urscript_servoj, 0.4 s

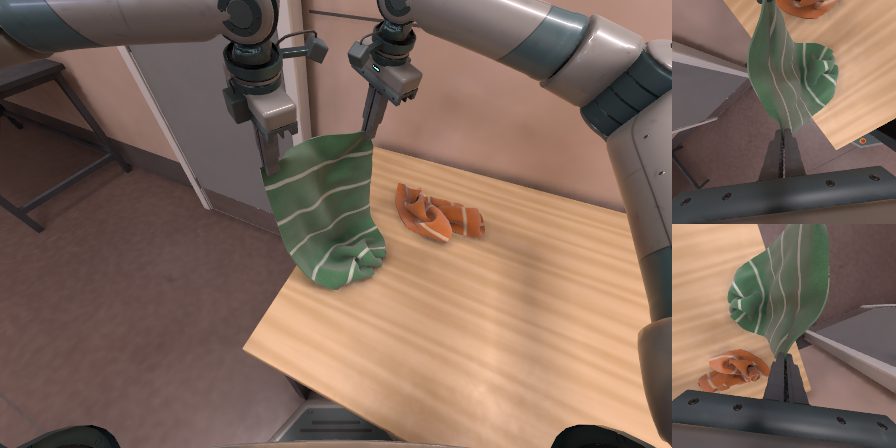R joints 96 25 -79 92 88 -93 -60, 676 -73 1102, 18 10 -98, 78 59 21, 3. L joints 108 30 -89 117 98 -97 31, 538 120 1118, 18 10 -98, -80 -56 -21, 4. Torso joints 716. Base. Head 0 50. Camera 134 0 1436, 64 0 -77, 0 -100 0
servoj([1.6728, 0.4349, -1.3814, 1.6017, 1.5368, -1.6292, -1.0450]) # right
rq_move(250) # right
servoj([1.8904, 0.5293, -1.5567, 2.0377, 1.7058, -1.6952, 0.5403]) # left
rq_move(247) # left
set_torso([0.716])
set_base([0.000, 0.000, 0.0000])
set_head([-0.0012, 0.8737])

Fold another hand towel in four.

servoj([1.7895, 0.5083, -1.3335, 1.7337, 1.5803, -1.6639, -0.7749]) # right
rq_move(252) # right
servoj([2.0090, 0.5446, -1.5157, 2.0105, 1.7234, -1.7632, 0.3188]) # left
rq_move(255) # left
set_torso([0.714])
set_base([0.000, 0.000, -0.0003])
